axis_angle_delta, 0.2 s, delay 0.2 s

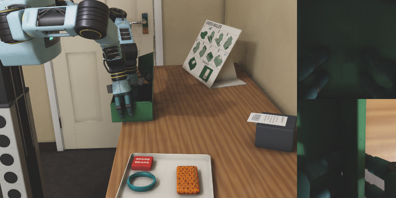R 386 -101 30, 15 -20 -97, 0 -98 21, 4, tips 19 -8 126, 19 12 127, -19 12 127, -19 -8 125. L 394 56 18, 0 1 -100, 3 -100 -1, 46, tips 19 30 131, 19 -33 132, -19 -34 132, -19 27 131. Base. Camera 530 -1318 534, -4 94 -34, 100 3 -5

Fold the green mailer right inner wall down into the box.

right position: 0.0 -0.2 -1.1; rotation: -0.13 0.99 0.06 0.5; gripper: 0.0; thumb: 0.0 0.2 0.0; index: 0.0 -1.1 -0.4; middle: 0.0 -1.0 -0.4; ring: 0.0 0.5 -0.1
left position: 0.1 0.1 -1.2; rotation: -0.92 0.38 0.08 0.6; gripper: 2.8; thumb: -0.1 -0.4 -0.1; index: 0.0 0.6 0.0; middle: 0.0 0.9 0.0; ring: 0.0 0.1 0.0
base: 0.0 0.0 0.0
